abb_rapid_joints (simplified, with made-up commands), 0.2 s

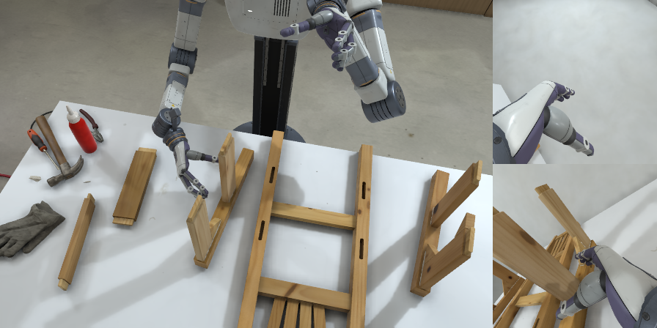R joints 5 13 -9 95 -107 40 -160, 563 -74 913, 12 95 -27, 99 -13 0, 96, tips 15 -12 123, 21 106 124, 4 106 125, -13 107 122, -28 104 102. L joints 55 24 -31 139 -13 -90 123, 527 140 1404, 84 -53 15, -50 -84 -21, 96, tips 15 12 123, 21 -106 124, 4 -106 125, -13 -107 122, -28 -104 102. Torso joints 753. Base. Camera 1133 150 1887, -54 -12 -83, -22 98 0
T_ROB_R: MoveAbsJ [5.1,13.4,-8.9,95.3,-106.7,40.0,-160.0], v10, fine, tool0;
T_ROB_R: g_MoveTo 96.0;
T_ROB_R: Set_thumb [14.9,-12.0,123.1];
T_ROB_R: Set_index [21.1,105.7,124.2];
T_ROB_R: Set_middle [4.0,106.3,125.3];
T_ROB_R: Set_ring [-12.5,106.7,121.6];
T_ROB_R: Set_little [-28.1,104.4,102.2];
T_ROB_L: MoveAbsJ [55.5,24.4,-30.9,139.0,-12.5,-89.6,122.5], v10, fine, tool0;
T_ROB_L: g_MoveTo 96.0;
T_ROB_L: Set_thumb [15.0,12.0,123.1];
T_ROB_L: Set_index [21.1,-105.7,124.2];
T_ROB_L: Set_middle [4.0,-106.2,125.3];
T_ROB_L: Set_ring [-12.6,-106.9,121.5];
T_ROB_L: Set_little [-28.2,-104.4,102.2];
Set_torso [753.1];
Set_base [0.0,0.0,0.0];

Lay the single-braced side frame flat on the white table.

T_ROB_R: MoveAbsJ [5.3,13.8,-10.0,94.9,-106.7,38.9,-160.1], v30, fine, tool0;
T_ROB_L: MoveAbsJ [55.4,24.4,-31.0,139.1,-12.6,-89.5,122.6], v10, fine, tool0;
Set_base [0.0,0.2,0.0];
